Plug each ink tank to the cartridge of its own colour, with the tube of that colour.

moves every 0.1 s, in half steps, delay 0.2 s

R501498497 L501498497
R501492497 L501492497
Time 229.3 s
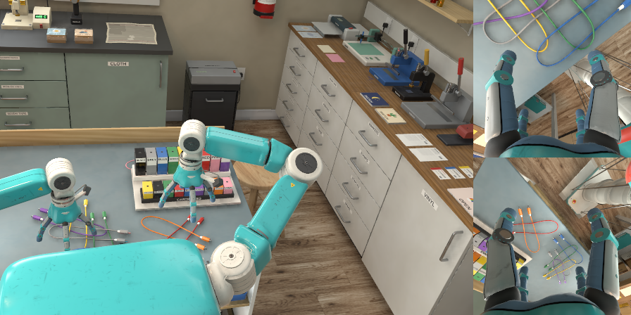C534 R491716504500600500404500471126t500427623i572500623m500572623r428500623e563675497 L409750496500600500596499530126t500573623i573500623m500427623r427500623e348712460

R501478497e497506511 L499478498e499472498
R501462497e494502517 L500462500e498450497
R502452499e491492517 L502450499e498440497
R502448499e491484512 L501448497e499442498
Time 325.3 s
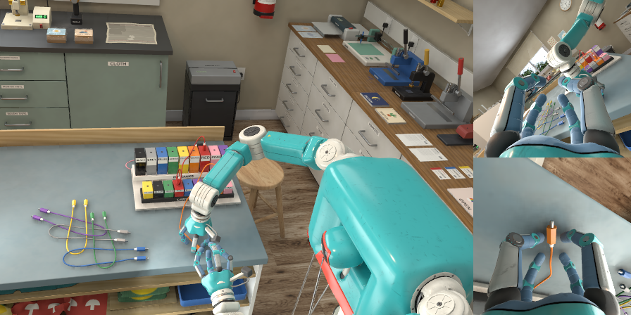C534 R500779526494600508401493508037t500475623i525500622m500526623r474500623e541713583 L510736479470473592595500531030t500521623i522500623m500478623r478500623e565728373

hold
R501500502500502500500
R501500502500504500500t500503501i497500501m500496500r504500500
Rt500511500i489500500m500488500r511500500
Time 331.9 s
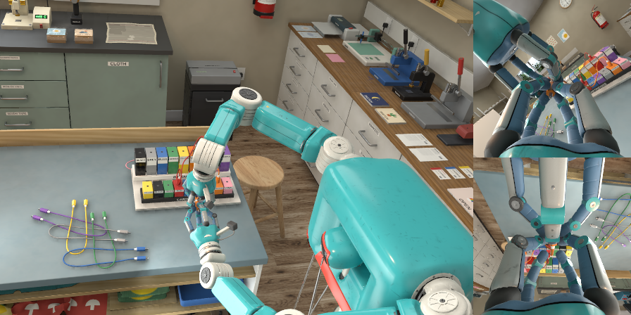C534 R498724517490595528412479542026t500480623i519500623m500519623r481500623e527672570 L500727510470475592595500531008t500509622i513500623m500488620r491500623e557721405

R499496514451500482500m500502500r498500500
R496496518435500479500i501500500
R495498519430500478500i498500499
R495498516427500477500
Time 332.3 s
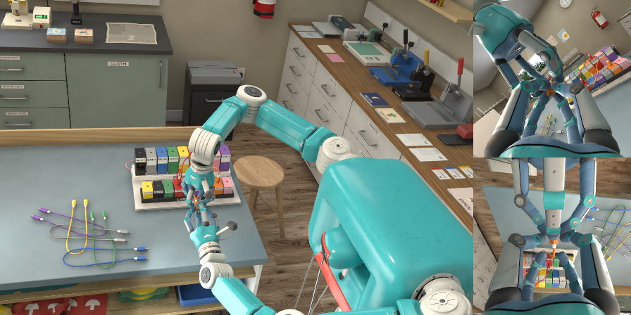C534 R498724518500600500411500545033t500477623i526500624m500523623r477500623e536675583 L500727510470475592595500531008t500509622i513500623m500487620r491500623e557721405

R497500511427500477500i498500500
R499502507427500477500
R501504502427500477500
R502506499429500476500
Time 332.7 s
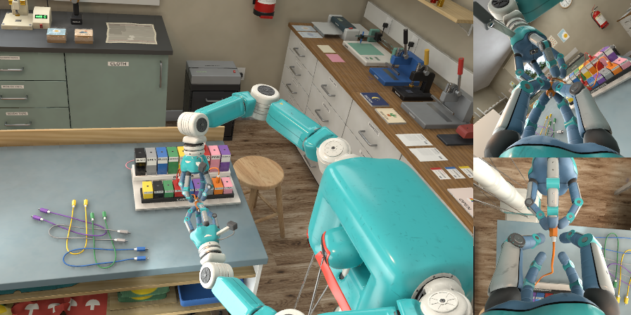C534 R497725520519580443415542532033t500476623i524500623m500523623r477500623e546681593 L500727510470475592595500531008t500509622i513500623m500487620r491500623e557721405

R503508494432498477500
R504506491438500480500e505584497
R506506487455500486500e505584493
R509506483473500492500t500503500i495500500m500496500r504500500e505560493 Lt500493496i490500495m501505498
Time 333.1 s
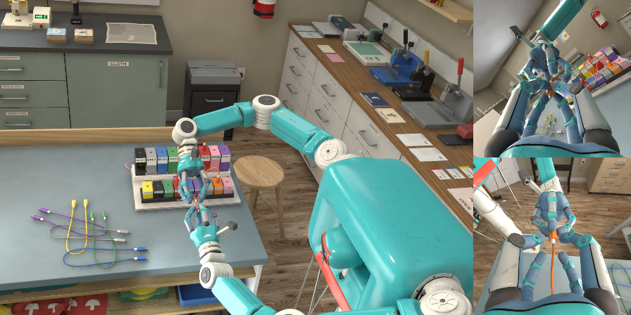C534 R497725518528543414423564507033t500476623i524500623m500523623r477500623e548696594 L500727510470475592595500531008t500509622i513500623m500487620r491500623e557721405

R508502486t500504500m500495500r505500500e502530495
R503498494497500499500t500504501i494500500m500495500r505500500
Rt500504501i494500500m500494500r505500500 Lm501505497
R503498501t500505500i494500500m500494500r505500500 Lm501505497
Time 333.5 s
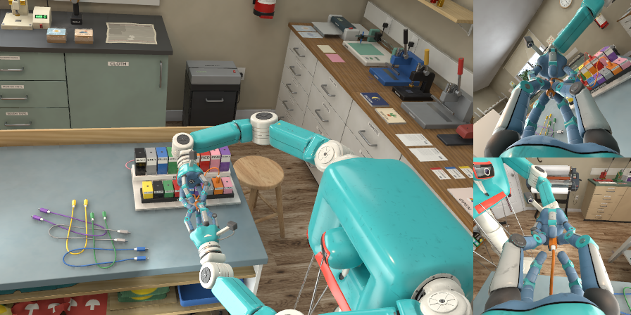C534 R498726515530526408427568496027t500479623i520500623m500520623r480500623e549704593 L500727510470475592595500531008t500509622i513500623m500487620r491500623e557721405

Rt500506500i494500500m500494500r505500500 Lm501505497r511499494
Rt500506500i494500500m500494500r506500500 Li490499495m501505497r511499494
Rt500506500i499500499m500494500r506500500 Li490499495m501505498r511499494
Rt500506500m500494500r506500500 Li490499495m502505498r511499494
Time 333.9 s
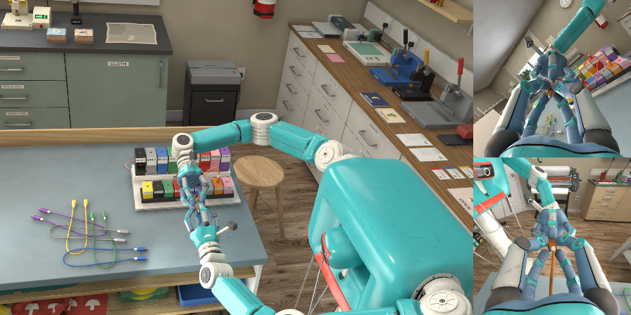C534 R498726515530526408427568496013t500486624i514500624m500513624r486500624e549704593 L500727510470475592595500531008t500509622i513500623m500487620r491500623e557721405

Rt500501499m500498499r506500499 Li490499495m502505498r511499494
Rt500503499i497500499m500496498r502500499 Li490499495m502506497r511499494
Rt500507496i490500496m500490495r508500496 Li490499495m502506497r511499494
Rt500511494i485500493m500485492r512500493 Li490499495m502506497r511499494
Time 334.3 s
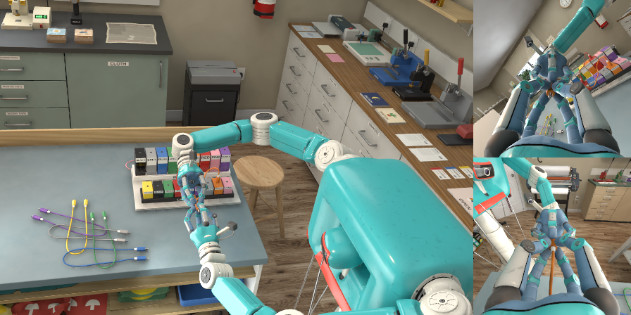C534 R498726515530526408427568496010t500488624i515500624m500511624r490500624e549704593 L500727510470475592595500531008t500509622i513500623m500487620r491500623e557721405

Li490499495m502506497r511499494
Rr512500493 Li490499495m502506497r511499494
Rm500485492 Li490499495m502506497r511499494
Rt500510495i486500493 Li490499495m502506497r511499494
